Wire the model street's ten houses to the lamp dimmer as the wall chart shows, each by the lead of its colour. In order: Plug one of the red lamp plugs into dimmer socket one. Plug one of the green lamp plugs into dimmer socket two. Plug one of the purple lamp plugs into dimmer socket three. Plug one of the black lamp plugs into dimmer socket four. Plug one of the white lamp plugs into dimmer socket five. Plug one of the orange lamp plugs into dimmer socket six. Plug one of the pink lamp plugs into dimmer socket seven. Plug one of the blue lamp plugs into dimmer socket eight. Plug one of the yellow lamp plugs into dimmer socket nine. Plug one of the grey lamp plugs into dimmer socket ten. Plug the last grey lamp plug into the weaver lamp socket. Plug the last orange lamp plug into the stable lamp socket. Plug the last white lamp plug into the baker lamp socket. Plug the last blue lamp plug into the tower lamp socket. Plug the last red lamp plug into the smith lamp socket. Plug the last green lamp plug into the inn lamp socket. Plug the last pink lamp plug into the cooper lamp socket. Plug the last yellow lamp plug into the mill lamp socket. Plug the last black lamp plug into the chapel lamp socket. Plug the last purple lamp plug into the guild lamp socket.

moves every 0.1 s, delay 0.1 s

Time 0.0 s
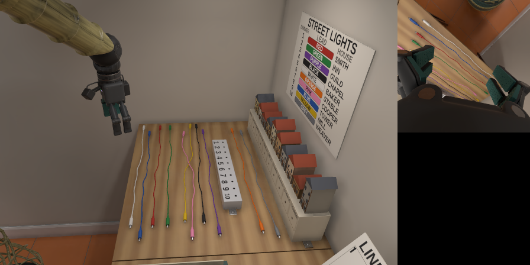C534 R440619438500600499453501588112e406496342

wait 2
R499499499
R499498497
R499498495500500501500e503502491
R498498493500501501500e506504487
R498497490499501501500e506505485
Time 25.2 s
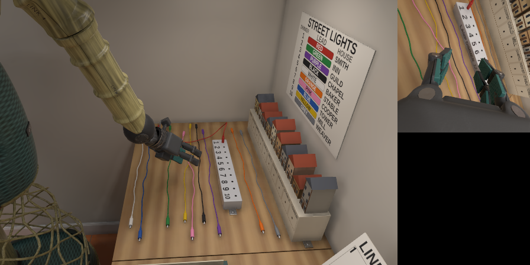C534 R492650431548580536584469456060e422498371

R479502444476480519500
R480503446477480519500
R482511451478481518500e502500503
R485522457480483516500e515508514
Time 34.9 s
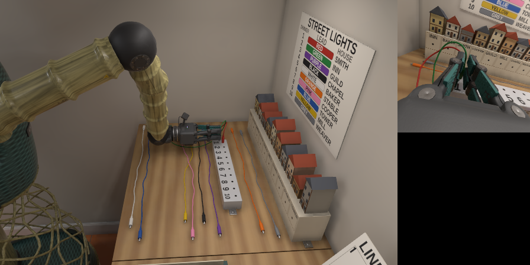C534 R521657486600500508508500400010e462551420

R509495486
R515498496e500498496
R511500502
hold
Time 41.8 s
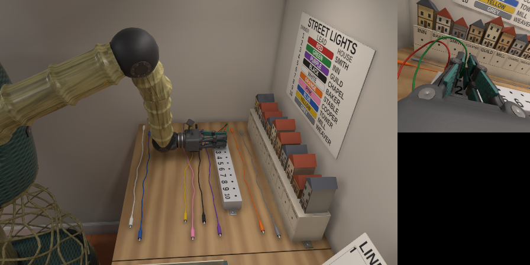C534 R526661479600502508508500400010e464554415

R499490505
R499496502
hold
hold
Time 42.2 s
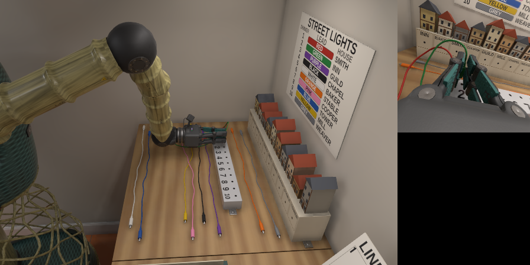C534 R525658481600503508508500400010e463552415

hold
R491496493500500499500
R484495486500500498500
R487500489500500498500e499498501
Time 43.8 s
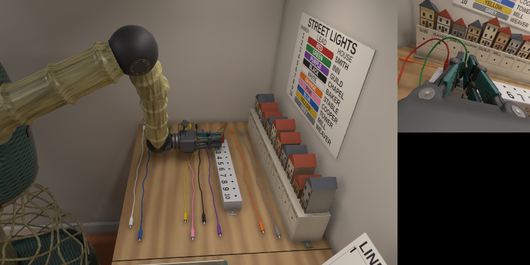C534 R521661477600499509509500400010e464554416

R500499500
hold
hold
hold
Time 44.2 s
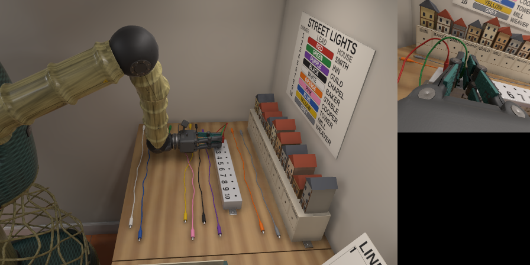C534 R521660477600500509509500400010e464554416

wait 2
R499500501
R499500504500501501500
R499499511
R498499517
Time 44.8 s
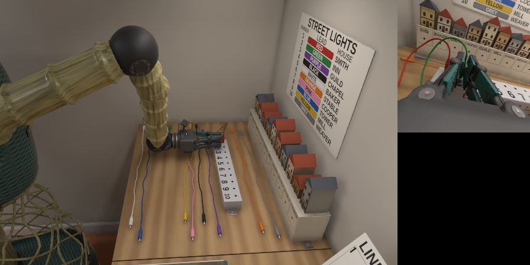C534 R521660480600501508508500400010e464554417

R498500520
R498500519
R498500512
R499499504
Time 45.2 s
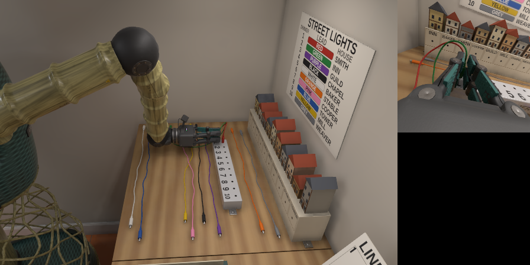C534 R520660487600501507507500400010e463556421

R500492498
R501486494e496486494
R501486487e496485490
R502490481e499488484
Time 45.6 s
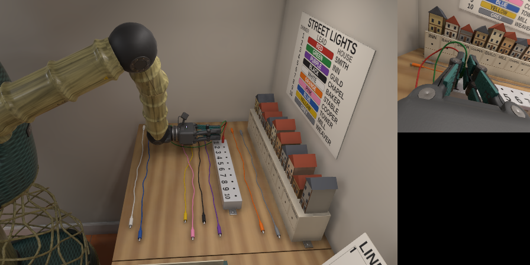C534 R520656484600501508508500400010e462551418

R510495486e500494488
R515498496
R511499502
hold
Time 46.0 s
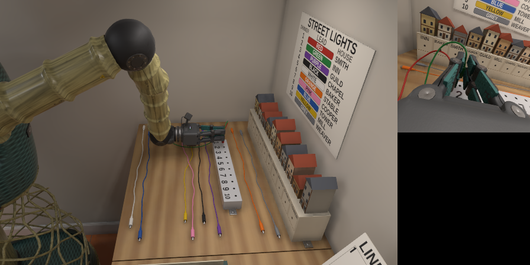C534 R525655481600501508508500400010e462550415

hold
R499500500
hold
R500501500
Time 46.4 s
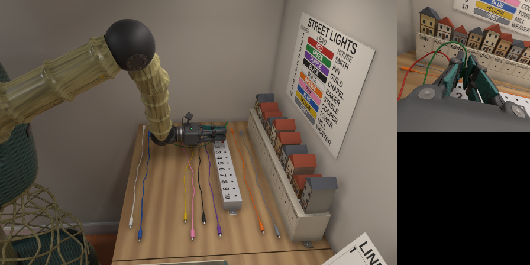C534 R525655481600501508508500400010e462550415

R500503498
R500504498
R500505498
R500505498500500499500
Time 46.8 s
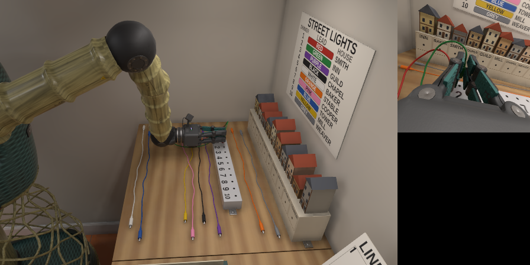C534 R525656480600501508508500400010e463551415

R500505497
R501505497
R501505497
R500505499
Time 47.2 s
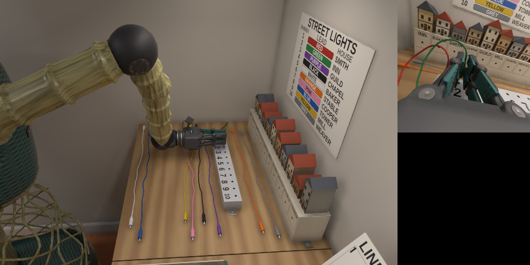C534 R525659479600500508508500400010e464553415

R500505500
R500505500
R500506500
R499506500
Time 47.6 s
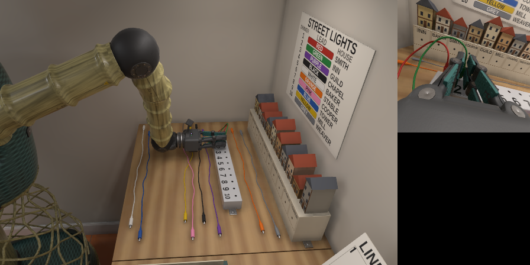C534 R525661479600499508508500400010e465555415

R498507500
R499508500
R499509500
R499508500
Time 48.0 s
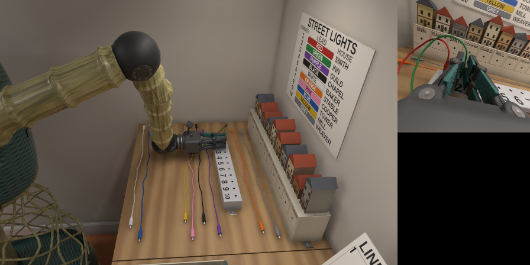C534 R525662479600498508508500400010e465557416

Re500500502
hold
hold
R499502500
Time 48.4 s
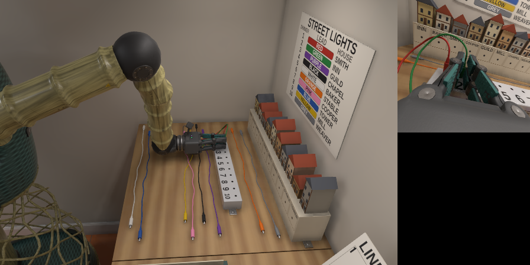C534 R525663479600498508508500400010e465558417

R499501500500500502510
R499501500500500501508
hold
R500499501
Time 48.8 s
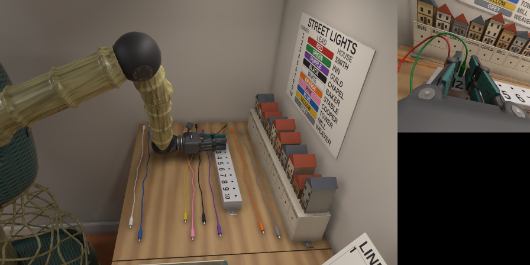C534 R525663479600499508508500400018e465558416

hold
R500497500
R500496500
R500496500
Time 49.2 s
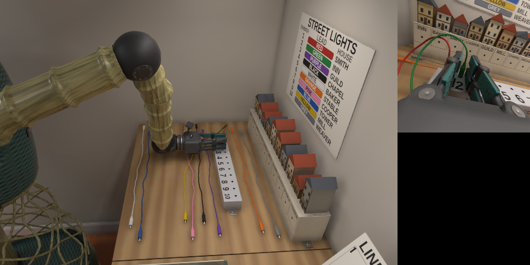C534 R525662479600499508508500400018e465557416

hold
R500500500
R500501500500500500483
R500500500
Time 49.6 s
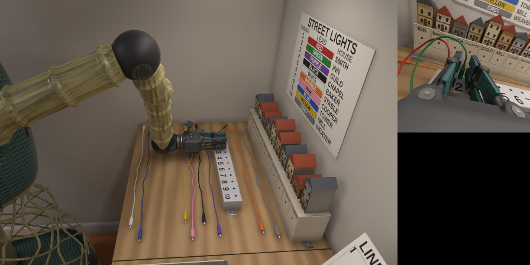C534 R525662479600499508508500400012e465556416

hold
hold
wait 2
R500502500500500501500
R500504500
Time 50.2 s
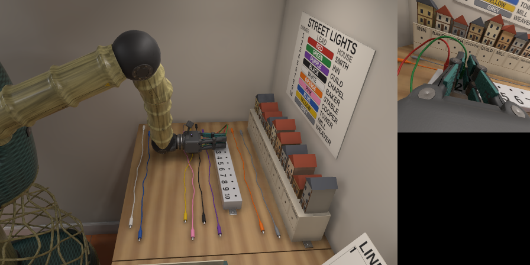C534 R525662479600499508508500400010e465556416

R500505500
hold
hold
R500502500
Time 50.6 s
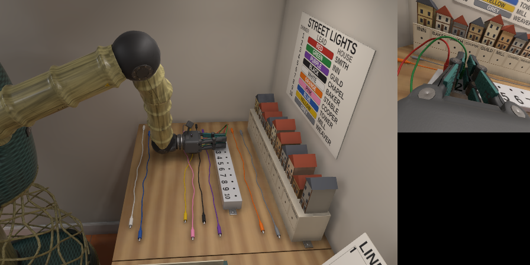C534 R525662479600499508508500400010e465557416

R500500500500500502510
hold
hold
hold
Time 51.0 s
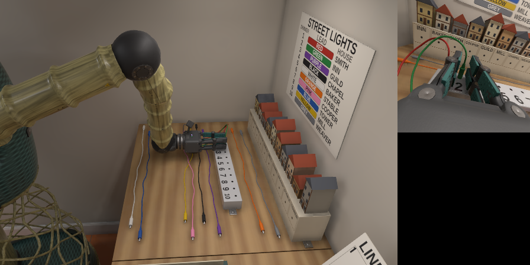C534 R525662479600501508508500400020e465556415

R499499500
R495498500
R489496499
R482487498499499500500e493485501
R479476495498498501500
